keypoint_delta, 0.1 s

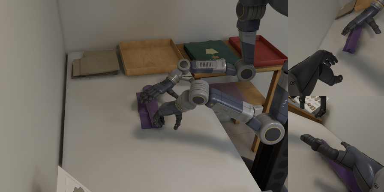R 69 885 1158, -27 91 -32, -74 -40 -54, 96, tips 123 22 42, 27 143 97, 5 154 102, -17 145 97, -38 123 85. L 103 791 918, 0 100 0, 84 0 -54, 45, tips 15 -17 125, 21 -77 125, 4 -77 125, -13 -77 122, -28 -80 109. Base. Camera 912, 0 58 82, 100 0 0

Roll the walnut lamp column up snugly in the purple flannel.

R532505504501499502502502501t500500500i500499500m500499501r500500500l500500500 L500500499495501503503501498t500500500i500500500m500500500r500500500l500500500 B500500500
